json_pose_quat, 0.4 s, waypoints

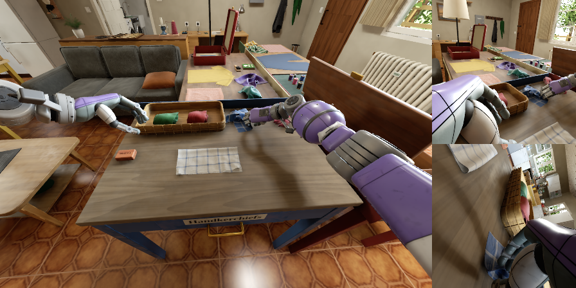R 739 -235 830, 58 0 -82, 14 98 10, 20, tips 15 29 124, 21 65 125, 4 65 125, -12 65 122. L 533 184 1012, -4 -65 -76, -95 26 -17, 33, tips 15 -23 124, 21 -71 125, 4 -71 125, -13 -71 122. Base. Head -5 45. Camera 182 -7 1265, 70 -6 -71, -9 -100 0
{"right": {"position": [0.739, -0.235, 0.830], "rotation": [0.302, 0.083, 0.949, 0.028], "gripper": 0.020, "thumb": [0.015, 0.029, 0.124], "index": [0.021, 0.065, 0.125], "middle": [0.004, 0.065, 0.125], "ring": [-0.012, 0.065, 0.122]}, "left": {"position": [0.533, 0.184, 1.012], "rotation": [0.219, 0.545, -0.763, 0.271], "gripper": 0.033, "thumb": [0.015, -0.023, 0.124], "index": [0.021, -0.071, 0.125], "middle": [0.004, -0.071, 0.125], "ring": [-0.013, -0.071, 0.122]}, "base": [0.000, 0.000, 0.000], "head": [-0.087, 0.786]}

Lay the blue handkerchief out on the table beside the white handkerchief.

{"right": {"gripper": 0.007, "thumb": [0.015, 0.037, 0.124], "index": [0.021, 0.058, 0.125], "middle": [0.004, 0.058, 0.125], "ring": [-0.012, 0.055, 0.122]}, "left": {"ring": [-0.012, -0.071, 0.122]}, "head": [-0.087, 0.789]}
